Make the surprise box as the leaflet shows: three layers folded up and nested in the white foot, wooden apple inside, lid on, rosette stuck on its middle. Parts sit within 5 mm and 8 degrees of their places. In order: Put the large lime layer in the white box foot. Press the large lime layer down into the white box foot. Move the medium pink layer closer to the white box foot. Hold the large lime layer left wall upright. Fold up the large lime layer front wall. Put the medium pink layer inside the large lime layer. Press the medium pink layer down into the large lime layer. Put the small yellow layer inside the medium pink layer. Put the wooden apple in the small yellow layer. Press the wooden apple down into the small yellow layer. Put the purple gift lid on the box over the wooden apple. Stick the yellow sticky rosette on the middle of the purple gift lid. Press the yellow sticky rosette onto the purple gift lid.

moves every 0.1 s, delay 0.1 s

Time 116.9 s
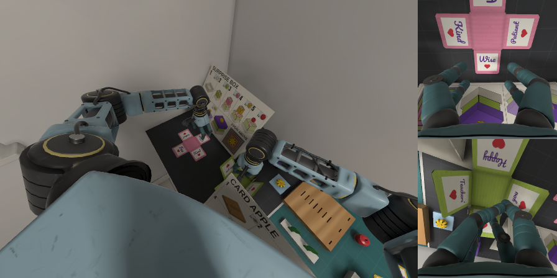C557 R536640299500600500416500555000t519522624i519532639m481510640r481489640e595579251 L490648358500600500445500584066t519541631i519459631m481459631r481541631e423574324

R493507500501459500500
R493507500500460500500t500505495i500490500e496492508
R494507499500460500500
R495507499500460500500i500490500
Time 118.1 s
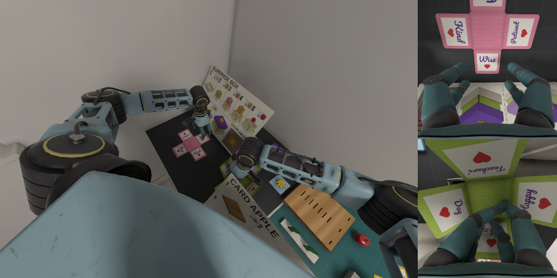C557 R531650299500600500423500436000t519522624i519532639m481510640r481489640e592576256 L490648358500600500445500584066t519541631i519459631m481459631r481541631e423575324

Ri500490499
R501504499t500505496
R503501501
R505501502
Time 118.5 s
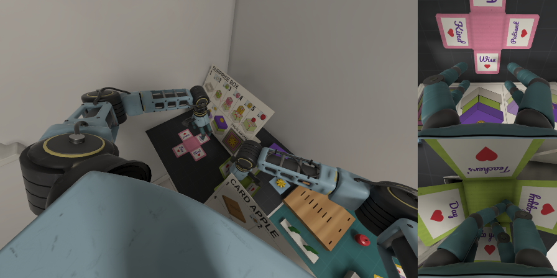C557 R531652299500600500425500433000t519523624i519532639m481510640r481489640e591577256 L490648358500600500445500584066t519541631i519459631m481459631r481541631e424575324

R507501504500500500500
R508501506
R509502506t500505496
R509502506
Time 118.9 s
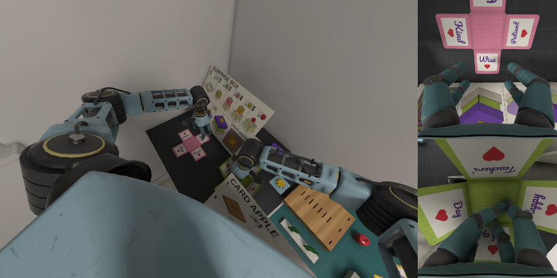C557 R532652300500600500426500433000t519523623i519533639m481511640r481489640e591577256 L490648358500600500445500584066t519541631i519459631m481459631r481541631e424575324

R508502505i500488499
R507503505i500485499
R506503504i500483499
Ri500480498
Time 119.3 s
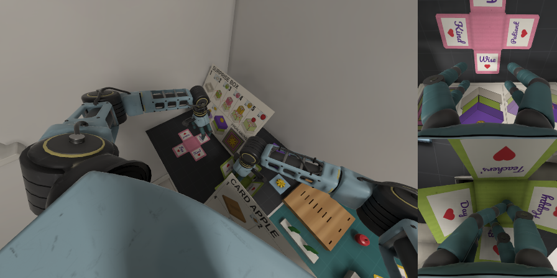C557 R535653302500600499426499433000t519523623i519533639m481511640r481489640e592577256 L490648358500600500445500584066t519541631i519459631m481459631r481541631e424575324

R503502501i500478497
Ri500476497
Ri500475496
Ri500486499
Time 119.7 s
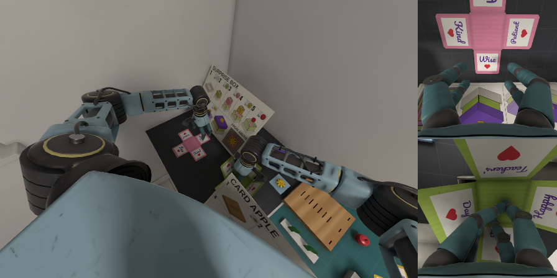C557 R535653303500600499426499433000t519522624i519530639m481511640r481489640e592577256 L490648358500600500445500584066t519541631i519459631m481459631r481541631e424575324

Rt500506495i500490500
Ri500491500
R503501496t500505494
R508500490i500488500
R514500487i500486500
R517500487t500506495i500484499
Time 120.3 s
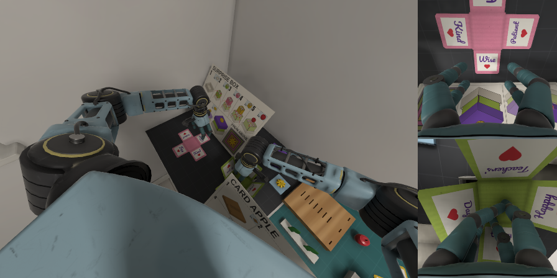C557 R537652301500600500426500433000t519521623i519531640m481511640r481489640e593576255 L490648358500600500445500584066t519541631i519459631m481459631r481541631e424575324

R517501491i500482498
R514501497t500507495i500489499
R511501502i500492499
R510501505
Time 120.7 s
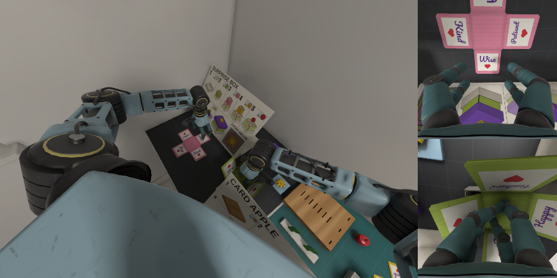C557 R541653300500600500426500433000t519521624i519530640m481511640r481490639e597576252 L490648358500600500445500584066t519541631i519459631m481459631r481541631e423575324

R509501506i500492499
R509500506i500491499
R509500505t500506496i500490499
R509500506r500497501
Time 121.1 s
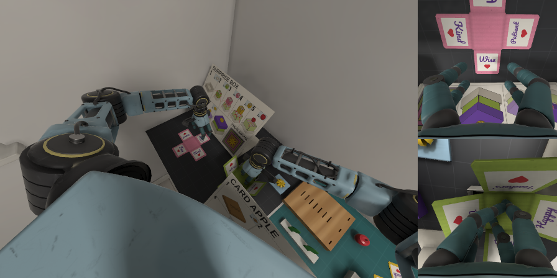C557 R544653302500600500426500433000t519522623i519532639m481511640r481491639e597575251 L490648358500600500445500584066t519541631i519459631m481459631r481541631e424575324

R507500504
hold
Ri500490499r500496501
R501500500r500494501
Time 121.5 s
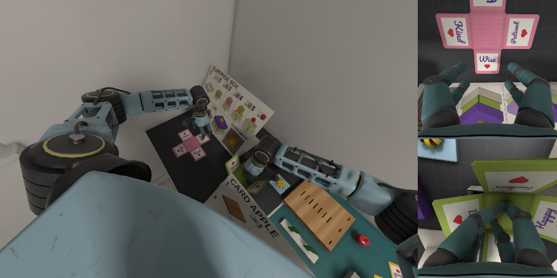C557 R546653303500600500426500433000t519522624i519532639m481511640r481491640e598575251 L490648358500600500445500584066t519541631i519459631m481459631r481541631e423575324

Rt500505496r500494501e499497503
hold
Rr500497500
Rt500505495r500497500
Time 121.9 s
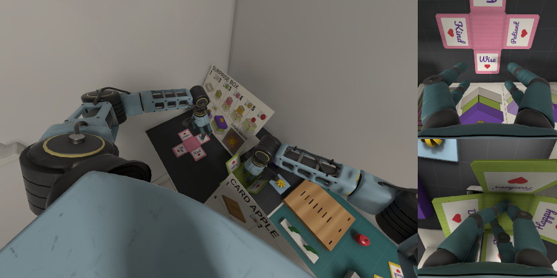C557 R546653303500600500425500433000t519523623i519532639m481511640r481489640e598574252 L490648358500600500445500584066t519541631i519459631m481459631r481541631e423574324

Ri500490500r500496500
R500500498500499501500r500499500
R499497498498493502500
R498494498497486504500r500498500
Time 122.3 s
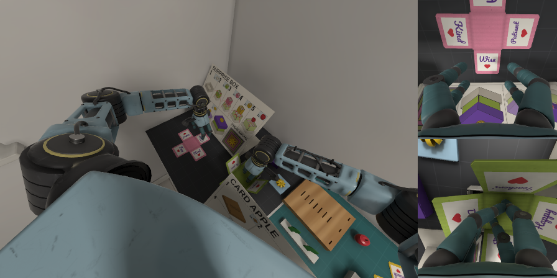C557 R546652303500600500426500433000t519522623i519532639m481511640r481487640e598574252 L490648358500600500445500584066t519541631i519459631m481459631r481541631e423574324

R499494500496479505500i500490499r500501500
R500496503495475507500t500505496r500502500
R501499505495473508500r500503500
R502500506495472509500
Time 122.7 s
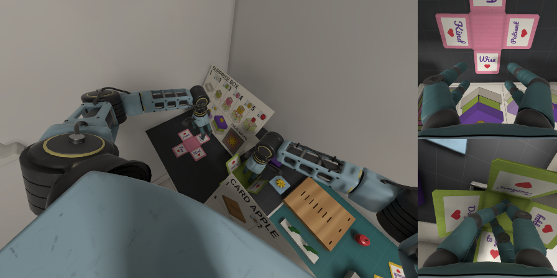C557 R545651304495600494443492418000t519522623i519532639m481511640r481488640e598573252 L490647358500600500445500584066t519541631i519459631m481459631r481541631e423574324

R502501506496472509500
R503501506497473509500
R503502505497474509500
R502503504498476509500
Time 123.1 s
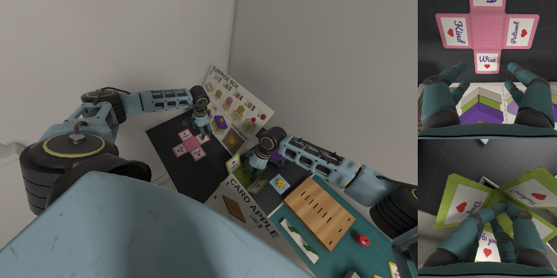C557 R546651306487598487472483405000t519522623i519531639m481511640r481490640e596574253 L490648358500600500445500584066t519541631i519459631m481459631r481541631e423574324

R502503503499483507500i500490499
Rt500506497
hold
hold
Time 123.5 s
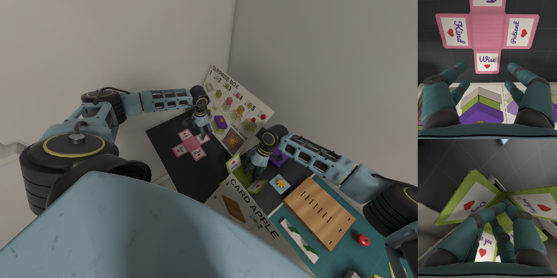C557 R546652307483597482491481402000t519522624i519531639m481511640r481490640e594575254 L490648358500600500445500584066t519541631i519459631m481459631r481541631e423574324

Rt500505496
Rt500504495
R500501499
R500504499i500490500
R500506499i500490500
R500507499t500505496
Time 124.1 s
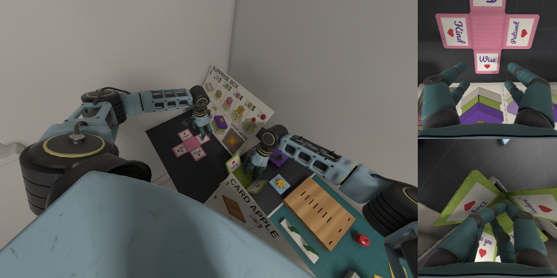C557 R546653307483597482491481402000t519523623i519532639m481511640r481490640e593575254 L490648358500600500445500584066t519541631i519459631m481459631r481541631e423574324

R500507499r500499500
R501507498
R501507498i500489499
R501506498i500490499
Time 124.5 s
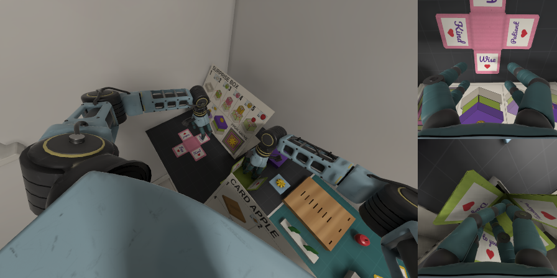C557 R546655307483597482491481402000t519522623i519532639m481511640r481491639e593576255 L490648358500600500445500584066t519541631i519459631m481459631r481541631e423574324

R501504499
R501504499500500500500
R501504498500500501500
R501504498500501502500t500505496
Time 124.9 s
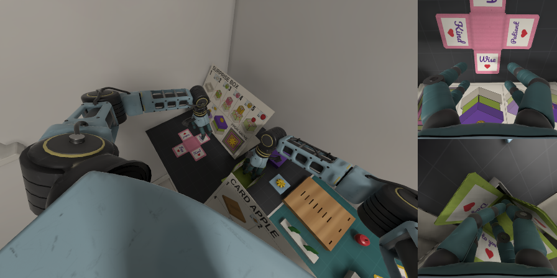C557 R546656308483597482491480402000t519522623i519532639m481511640r481489640e592577255 L490648358500600500445500584066t519541631i519459631m481459631r481541631e424575324

R501504498501501503500i500490499
R501503498501501503500
R501502498
R501501498501500501500
